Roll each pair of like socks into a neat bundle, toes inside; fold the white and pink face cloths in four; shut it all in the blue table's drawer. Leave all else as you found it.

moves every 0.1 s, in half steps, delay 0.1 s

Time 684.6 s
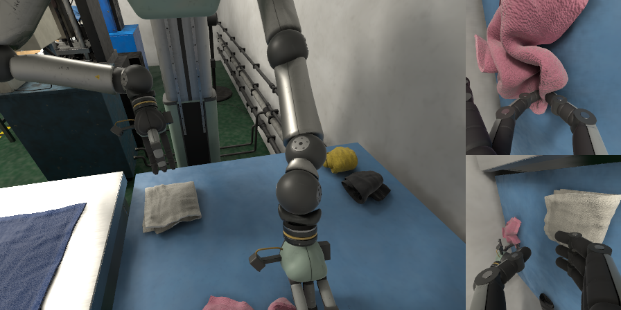C538 R452598365529571436476570567036t500472645i523526647m500526647r477526647e355540396 L529627292506587450489550586002t500510646i523400631m500491648r477398630e531541403

Li500506505m500539474r500506505
Li500506505r500506505
L501496504i500507505r500506505
Li500507504r500507505
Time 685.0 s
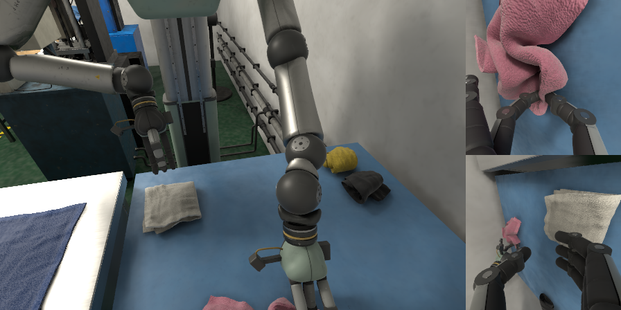C538 R452598365529571436476570567036t500472645i523526647m500526647r477526647e355540396 L529627292506587450489550586001t500510646i523407637m500491648r477406636e531541404

Li500507504r500507504
Li500507504r500507504
Li500507504r500507504
L498484506i500507504r500507504
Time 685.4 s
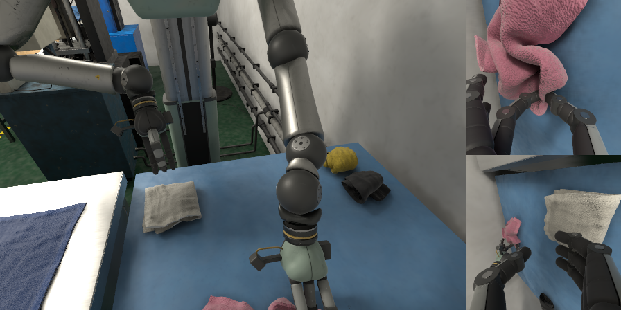C538 R452598365529571436476570567036t500472645i523526647m500526647r477526647e355540396 L529627292506587450489550586001t500510646i523415642m500491648r477414641e531541404

L497460512498502499500i500506503r500507504
L497442518496504499500r500506503
L499436518494504498500i500503501
L495438519494504500500r500503501
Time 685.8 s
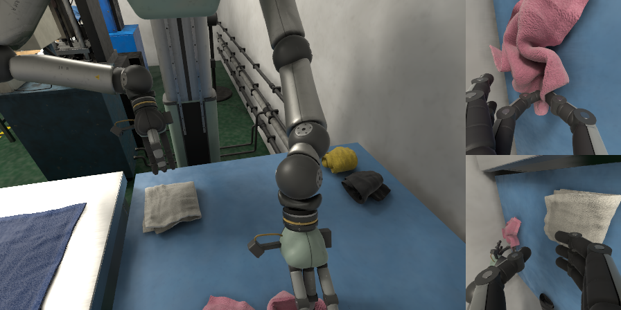C538 R452598365529571436476570567036t500472645i523526647m500526647r477526647e355540396 L528617294506585448491552585001t500510646i523421645m500491648r477421645e537546412

L490440522492504500500e530516535
L487444525488504499500
L488444528485504500500
L488444530487504501500
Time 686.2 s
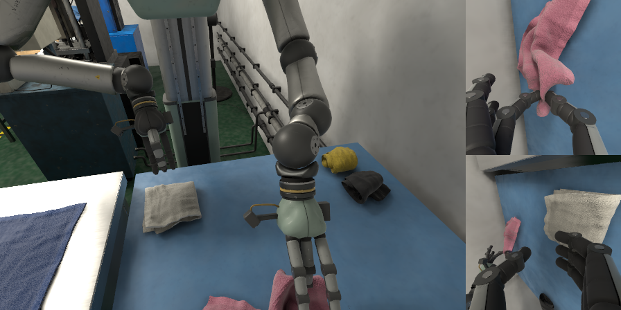C538 R452598365529571436476570567036t500472645i523526647m500526647r477526647e355540396 L526604299504581441494559580001t500510646i523422645m500491648r477423645e543551421

L488444528487504501500
L486446527486504498500
L486446527486504498500
L486444529485504500500
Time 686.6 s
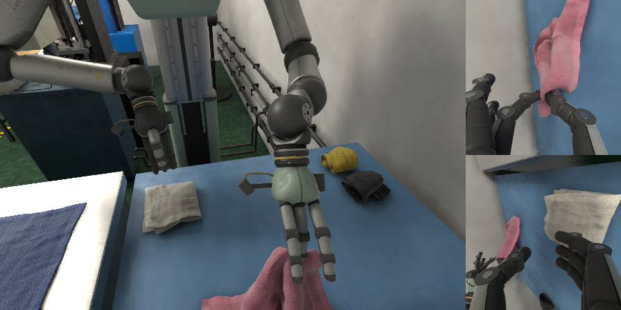C538 R452598365529571436476570567036t500472645i523526647m500526647r477526647e355540396 L523592305503574433497567574001t500510645i523422645m500491648r477423645e548554429

L488444528485502500500
L486444529485504500500
L486444529485504500500
L488446530485504500500
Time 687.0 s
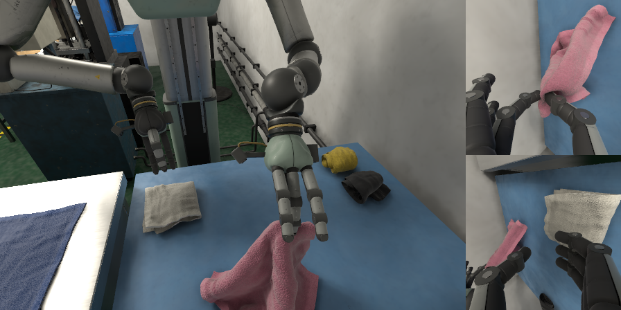C538 R452598365529571436476570567036t500472645i523526647m500526647r477526647e355540395 L520580311501567425498575567001t500510645i523422645m500491648r477423645e552555437

L488444530484502500500
L488444530482502499500e532490527
L486446529484504500500e532488525
L488446530484504500500
